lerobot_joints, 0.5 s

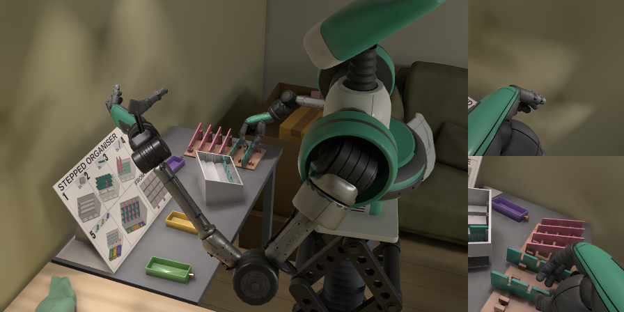R joints -22 42 27 76 93 -49 -38, 350 -535 838, 14 36 -92, 99 -14 10, 15, tips 15 32 124, 24 62 126, 7 62 125, -10 40 66, -22 39 60. L joints 29 24 -5 114 83 -53 71, 500 75 1333, -4 -98 17, -99 7 13, 96, tips 15 12 123, 21 -106 124, 4 -106 125, -13 -107 122, -28 -104 102. Torso joints 377. Base. Camera 41 1158 1920, 18 -82 -55, -98 -22 1
{"right_j1.pos": -22.0, "right_j2.pos": 41.6, "right_j3.pos": 27.3, "right_j4.pos": 76.0, "right_j5.pos": 92.8, "right_j6.pos": -49.3, "right_j7.pos": -38.0, "right_grip.pos": 15, "right_thumb_x.pos": 15.0, "right_thumb_y.pos": 32.1, "right_thumb_z.pos": 124.2, "right_index_x.pos": 24.0, "right_index_y.pos": 61.8, "right_index_z.pos": 125.6, "right_middle_x.pos": 6.7, "right_middle_y.pos": 62.0, "right_middle_z.pos": 124.9, "right_ring_x.pos": -10.1, "right_ring_y.pos": 40.1, "right_ring_z.pos": 66.0, "right_little_x.pos": -21.6, "right_little_y.pos": 39.4, "right_little_z.pos": 59.7, "left_j1.pos": 29.2, "left_j2.pos": 24.2, "left_j3.pos": -5.1, "left_j4.pos": 113.5, "left_j5.pos": 82.6, "left_j6.pos": -52.7, "left_j7.pos": 71.4, "left_grip.pos": 100, "left_thumb_x.pos": 15.0, "left_thumb_y.pos": 12.0, "left_thumb_z.pos": 123.1, "left_index_x.pos": 21.1, "left_index_y.pos": -105.6, "left_index_z.pos": 124.2, "left_middle_x.pos": 4.0, "left_middle_y.pos": -106.2, "left_middle_z.pos": 125.3, "left_ring_x.pos": -12.6, "left_ring_y.pos": -106.9, "left_ring_z.pos": 121.5, "left_little_x.pos": -28.1, "left_little_y.pos": -104.4, "left_little_z.pos": 102.2, "t1.pos": 376.7, "forward.pos": 0.0, "left.pos": 0.0, "turn_left.pos": 0.0}

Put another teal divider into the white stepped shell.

{"right_j1.pos": -19.8, "right_j2.pos": 40.6, "right_j3.pos": 25.9, "right_j4.pos": 72.9, "right_j5.pos": 93.0, "right_j6.pos": -48.9, "right_j7.pos": -40.8, "right_grip.pos": 16, "right_thumb_x.pos": 15.0, "right_thumb_y.pos": 32.8, "right_thumb_z.pos": 124.2, "right_index_x.pos": 24.0, "right_index_y.pos": 61.7, "right_index_z.pos": 125.6, "right_middle_x.pos": 5.9, "right_middle_y.pos": 62.7, "right_middle_z.pos": 124.8, "right_ring_x.pos": -10.1, "right_ring_y.pos": 40.0, "right_ring_z.pos": 66.0, "right_little_x.pos": -21.1, "right_little_y.pos": 39.4, "right_little_z.pos": 59.3, "left_j1.pos": 29.2, "left_j2.pos": 24.2, "left_j3.pos": -5.1, "left_j4.pos": 113.5, "left_j5.pos": 82.6, "left_j6.pos": -52.7, "left_j7.pos": 71.4, "left_grip.pos": 100, "left_thumb_x.pos": 15.0, "left_thumb_y.pos": 12.0, "left_thumb_z.pos": 123.1, "left_index_x.pos": 21.1, "left_index_y.pos": -105.6, "left_index_z.pos": 124.2, "left_middle_x.pos": 4.0, "left_middle_y.pos": -106.2, "left_middle_z.pos": 125.3, "left_ring_x.pos": -12.6, "left_ring_y.pos": -106.9, "left_ring_z.pos": 121.5, "left_little_x.pos": -28.1, "left_little_y.pos": -104.4, "left_little_z.pos": 102.2, "t1.pos": 376.7, "forward.pos": 0.0, "left.pos": 0.0, "turn_left.pos": 0.0}
